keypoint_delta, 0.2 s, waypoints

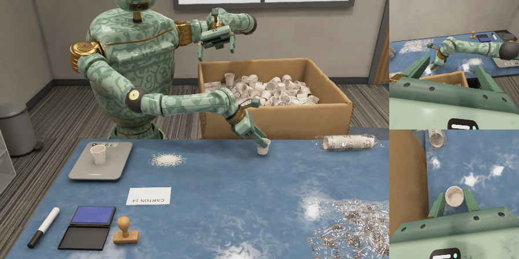R 216 635 1018, 70 71 -3, -5 1 -100, 42. L 66 394 1236, -8 37 -92, -94 29 20, 110. Camera 691, -2 50 87, 100 3 0

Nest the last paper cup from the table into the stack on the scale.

R493472499500500495500500504 L500500500500499500500499500
